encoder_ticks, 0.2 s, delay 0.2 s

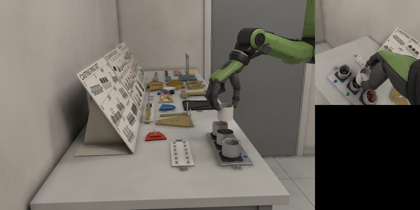R joints -4 0 112 -70 11, 465 -150 146, 2 12 -99, 99 -16 0, 42, tips 15 17 124, 24 74 126, 6 74 125, -10 42 57. Torso joints 928. Base. Camera 985 544 406, -37 -88 -28, -92 40 -4
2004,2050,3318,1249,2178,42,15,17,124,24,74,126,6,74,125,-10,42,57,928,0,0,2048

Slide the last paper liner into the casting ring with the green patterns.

1996,2048,3280,1298,2185,27,15,24,123,24,71,125,6,71,125,-10,42,57,928,0,0,2048
